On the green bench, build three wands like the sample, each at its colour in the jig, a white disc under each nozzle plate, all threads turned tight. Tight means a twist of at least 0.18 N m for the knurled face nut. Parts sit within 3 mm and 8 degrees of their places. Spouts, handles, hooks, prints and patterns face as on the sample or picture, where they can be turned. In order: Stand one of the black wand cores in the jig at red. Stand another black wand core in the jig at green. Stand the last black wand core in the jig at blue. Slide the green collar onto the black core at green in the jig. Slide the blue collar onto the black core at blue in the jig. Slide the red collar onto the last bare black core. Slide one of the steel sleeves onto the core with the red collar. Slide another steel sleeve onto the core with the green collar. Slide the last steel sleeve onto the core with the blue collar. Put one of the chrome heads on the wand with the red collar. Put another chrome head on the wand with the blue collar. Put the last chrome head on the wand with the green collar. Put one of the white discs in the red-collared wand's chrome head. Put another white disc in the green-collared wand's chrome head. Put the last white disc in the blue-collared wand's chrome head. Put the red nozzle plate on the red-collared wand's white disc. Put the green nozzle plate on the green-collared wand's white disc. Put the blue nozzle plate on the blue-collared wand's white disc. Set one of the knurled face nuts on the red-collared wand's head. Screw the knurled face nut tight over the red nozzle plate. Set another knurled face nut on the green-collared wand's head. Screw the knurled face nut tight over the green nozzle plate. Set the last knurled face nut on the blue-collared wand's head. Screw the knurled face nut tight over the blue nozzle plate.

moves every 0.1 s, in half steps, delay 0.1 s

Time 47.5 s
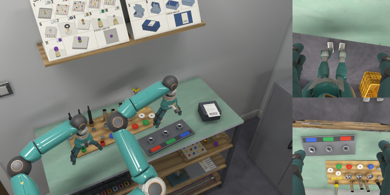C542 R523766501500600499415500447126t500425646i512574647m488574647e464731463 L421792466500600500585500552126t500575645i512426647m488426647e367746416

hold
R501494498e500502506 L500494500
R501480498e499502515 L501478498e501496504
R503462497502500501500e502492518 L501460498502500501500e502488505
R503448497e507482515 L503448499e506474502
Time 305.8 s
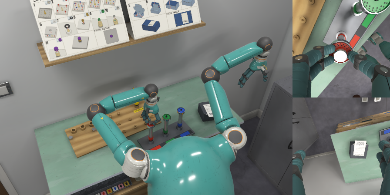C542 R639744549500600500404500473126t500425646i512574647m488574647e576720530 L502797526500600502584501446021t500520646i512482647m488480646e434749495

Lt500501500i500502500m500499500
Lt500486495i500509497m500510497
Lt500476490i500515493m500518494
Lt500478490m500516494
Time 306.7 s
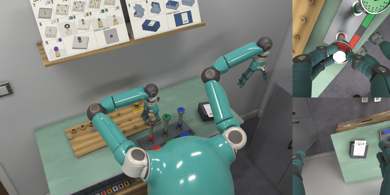C542 R639744549500600500404500473126t500425646i512574647m488574647e576720530 L502797526500600502583501444015t500516645i512486646m488481646e434749495

L499502497500542500500t500474486i500519491m500523490
L498502499500542500500t500471484i500521490m500525489e499500497
L498502499499542502500t500470482i500522489m500526488
L500502500499544502500t500470483i500521490
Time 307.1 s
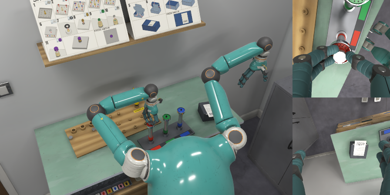C542 R639744549500600500404500473126t500425646i512574647m488574647e576720530 L502797526500600502563502422014t500515645i512488645m488482646e434749495

L500502500500542500500m500527488
L498502499500542500500
L498500499500544500500
L498500499499544502500i500518491
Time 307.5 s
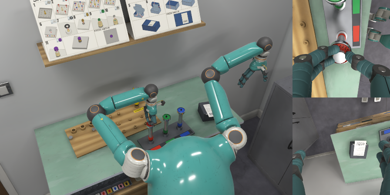C542 R639744549500600500404500473126t500425646i512574647m488574647e576720530 L502797526500600502539502408013t500515644i512489645m488481646e434750495

L498502499499544502500
L498502499500540500500
L498502499500530500500
L498502499500520500500
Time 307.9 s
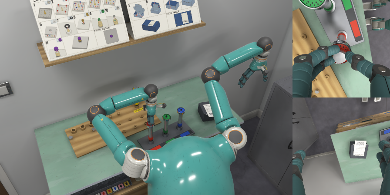C542 R639744549500600500404500473126t500425646i512574647m488574647e576720530 L502797526500600502506502400013t500515644i512489645m488481646e434751496

L500502500500516500500
L500502500500516500500
L500502500499516502500
L498502499499516502500
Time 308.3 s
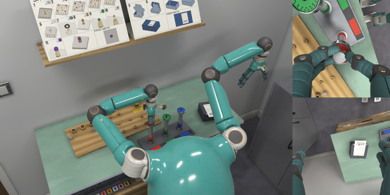C542 R639744549500600500404500473126t500425646i512574647m488574647e576720530 L502797526500600503496503400012t500515644i512489645m488481646e434752496

L497502501500516500500
L497502501500514500500
L498502499500514500500i500517492m500528487
L498502499498516499500
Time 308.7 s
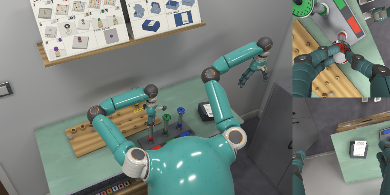C542 R639744549500600500404500473126t500425646i512574647m488574647e576720530 L502797526500600503484503401012t500515644i512489645m488481646e434752496

L497502501498516499500
L497502501499516502500
L497502501499516502500
L498502499500516500500
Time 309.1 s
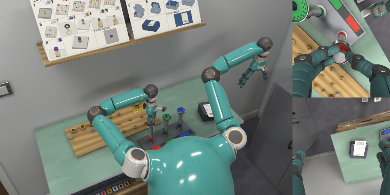C542 R639744549500600500404500473126t500425646i512574647m488574647e576720530 L502797526500600503473502404012t500515644i512489645m488481646e434753496

L498502499500514500500
L497502501500514500500
L499502502500516500500
L499502502500516500500
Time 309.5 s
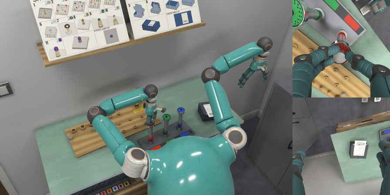C542 R639744549500600500404500473126t500425646i512574647m488574647e576720530 L502797526500600503465503406012t500515644i512490645m488481646e434753496

L497502501499516502500
L500500500500496500500
Li500516493m500529486
hold
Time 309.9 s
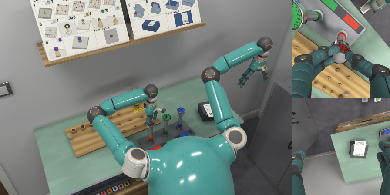C542 R639744549500600500404500473126t500425646i512574647m488574647e576720530 L502797526500600503462503408012t500515644i512490645m488481646e434753496

hold
hold
L497500501500498500500t500482491i500509496m500518492
Lt500497499i500502499m500503499
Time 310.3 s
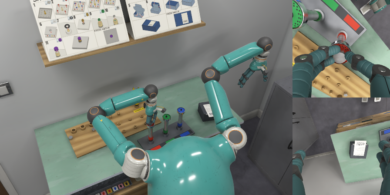C542 R639744549500600500404500473126t500425646i512574647m488574647e576720530 L502797526500600503462503407012t500515644i512490645m488481646e434753496

L499498502500498500500t500501500i500499500m500499500
L497494501t500502500i500498500m500498500
L489474500500502500500t500503500i500497500m500497500e495478492
L474454501t500506500i500491500m500495500e485450477
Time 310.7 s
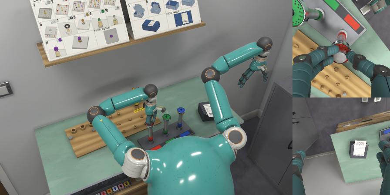C542 R639744549500600500404500473126t500425646i512574647m488574647e576720530 L501796526500600503464503407018t500518645i512488645m488478647e434753496

L441460504500492500500t500508500i500488501m500494500e464460459
L408480507498476499500t500507500i500489501m500497500e446486444
L391500508498464499500
L391512508500458500500
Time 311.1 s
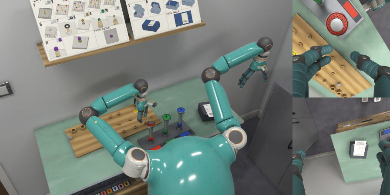C542 R639744549500600500404500473126t500425646i512574647m488574647e576720530 L486789527500600503474503403034t500526645i512476646m488474647e427746487

L391522508499454502500
L393526508499454502500
L394530506498456499500
L394532506500456500500
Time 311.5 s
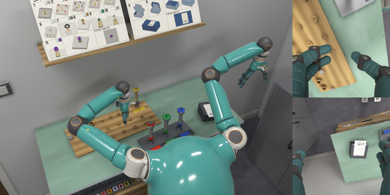C542 R639744549500600500404500473126t500425646i512574647m488574647e576720530 L463794529500600502508502400035t500527645i512475646m488474647e415748474

L395534507500456500500e475504451
L397536508499456502500e481502459
L395536507499456502500
L398538506500458500500
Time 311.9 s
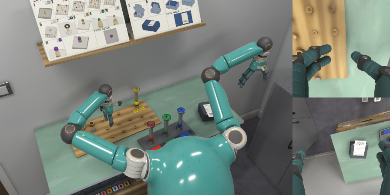C542 R639744549500600500404500473126t500425646i512574647m488574647e576720530 L440801530499600501541501409036t500527645i512475646m488474647e410750463

L397538508500458500500
L397542508500456500500
L400542506500456500500
L400544506500458500500
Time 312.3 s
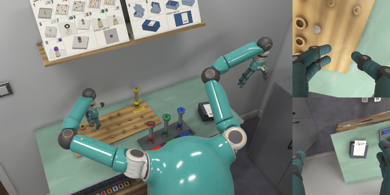C542 R639744549500600500404500473126t500425646i512574647m488574647e576720530 L417810532500600500568500427036t500527645i512475646m488474647e407753458

L398546506499458502500
L400546506499458502500
L402548507502458501500
L404548508502460501500
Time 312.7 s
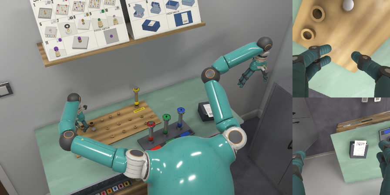C542 R639744549500600500404500473126t500425646i512574647m488574647e576720530 L395820533500600500588499452036t500527645i512475646m488474647e407758459

L417546506499472502500
L439540504499486502500
L467524503
hold
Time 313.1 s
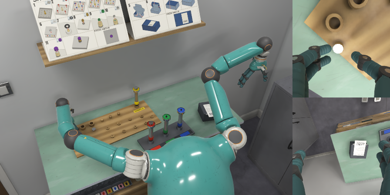C542 R639744549500600500404500473126t500425646i512574647m488574647e576720530 L379829534501600500595499469036t500527645i512475646m488474647e410764466

hold
hold
L501516498t500501500
L501534496502500501500t500497500i500502500m500503500
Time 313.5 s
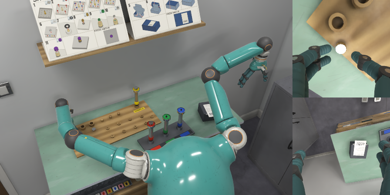C542 R639744549500600500404500473126t500425646i512574647m488574647e576720530 L379829535500600500595500468036t500527645i512475646m488474647e410765467

L501540496t500499500i500501500m500502500
L500534500t500497500i500502500m500503500
L500522500t500501500i500499500m500500501
L500508500t500500501i500500501m500500501
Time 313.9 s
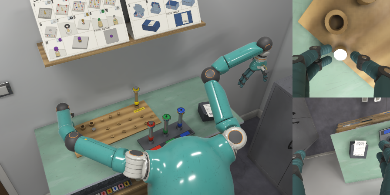C542 R639744549500600500404500473126t500425646i512574647m488574647e576720530 L379837534500600501595500468032t500525645i512476646m488476646e410768466

Lm500499500
Lm500500499
Lt500496500i500504500m500506500
Lt500494500i500506500m500505500
Lt500494500i500506500m500505500
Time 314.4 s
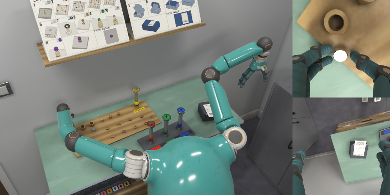C542 R639744549500600500404500473126t500425646i512574647m488574647e576720530 L379838534500600501595500468029t500523646i512477647m488478647e410769466

Lt500494500i500506500m500506500
Lt500494500i500506500m500506500
Lt500499500i500503500m500501500
Lt500494497i500505498m500504498
Lt500488494i500509496m500509496
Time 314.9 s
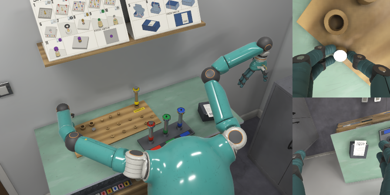C542 R639744549500600500404500473126t500425646i512574647m488574647e576720530 L379838534500600501595500468019t500519646i512483647m488482648e410769466

L500498500t500483493i500512495m500512495
L504482499
L513466500500498500500t500485494
L539456503500494500500
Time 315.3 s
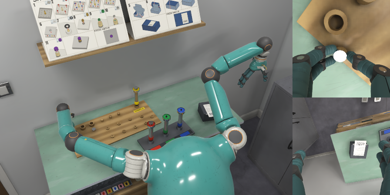C542 R639744549500600500404500473126t500425646i512574647m488574647e576720530 L379836534500600501595500468017t500517645i512484647m488483646e410768466

L568452505501488498500
L586452503501464498500
L590456503498442499500
L590458505498432499500
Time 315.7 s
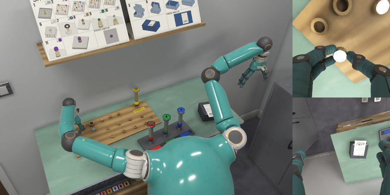C542 R639744549500600500404500473126t500425646i512574647m488574647e576720530 L392826535500600501598500481017t500517645i512484647m488483646e408762461

L590460505501428498500
L592460505501428498500
L592462505499428497500
L592464505498428499500
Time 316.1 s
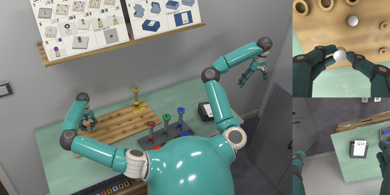C542 R639744549500600500404500473126t500425646i512574647m488574647e576720530 L409818535500600501596500526017t500517645i512484647m488483646e408758460

L590464505498428499500
L590464505501430498500e512484526
L590466505501430498500e515482529
L590468503498428499500e518486534
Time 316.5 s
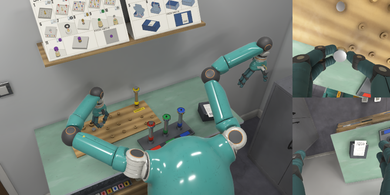C542 R639744549500600500404500473126t500425646i512574647m488574647e576720530 L429810536500600501570500572017t500517645i512484647m488483646e410755465

L592466505498428499500e522486540
L592470505498428499500
L592466505500428500500
L590470503500430500500
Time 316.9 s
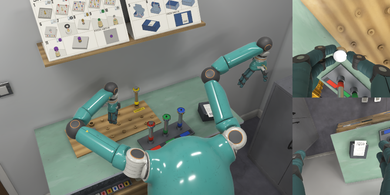C542 R639744549500600500404500473126t500425646i512574647m488574647e576720530 L452802537500600500518500598017t500517645i512484647m488483646e414751473

L592470503501428498500
L592472505501428498500
L589474507500430500500
L590474505498430499500
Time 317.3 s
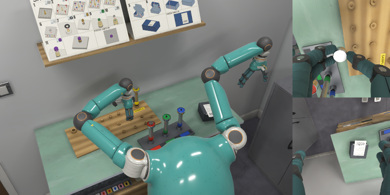C542 R639744549500600500404500473126t500425646i512574647m488574647e576720530 L472796538500600501465499594017t500517645i512484647m488483646e422748483

L592476503499428497500e552474544
L592478503501428498500
L592478505500430500500
L592484505500430500500
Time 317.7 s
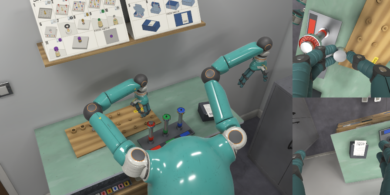C542 R639744549500600500404500473126t500425646i512574647m488574647e576720530 L492790539500600500423500564017t500517645i512484647m488483646e433743493

L594486504500428500500
L592492505501430498500
L590500505501434498500
L573520503500458500500
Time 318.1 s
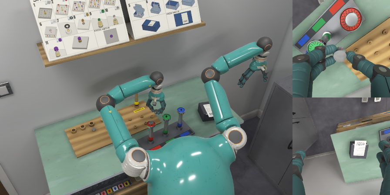C542 R639744549500600500404500473126t500425646i512574647m488574647e576720530 L512787540500600500401500516017t500517645i512484647m488483646e448739501

L552532502500484500500
L527524501
hold
hold
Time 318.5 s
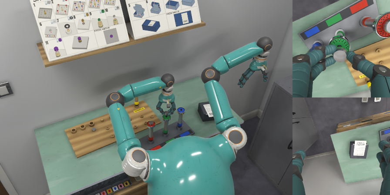C542 R639744549500600500404500473126t500425646i512574647m488574647e576720530 L524792540500600500400500497017t500517645i512484647m488483646e458740506

L498500499
L500502500
L500504500
L501508498
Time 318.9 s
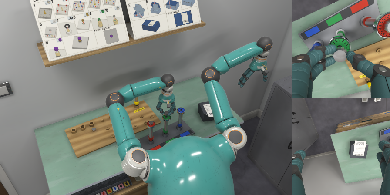C542 R639744549500600500404500473126t500425646i512574647m488574647e576720530 L524792540500600500400500497017t500517645i512484647m488483646e457740506

L501510498
L501510498
L500510500
L500510500
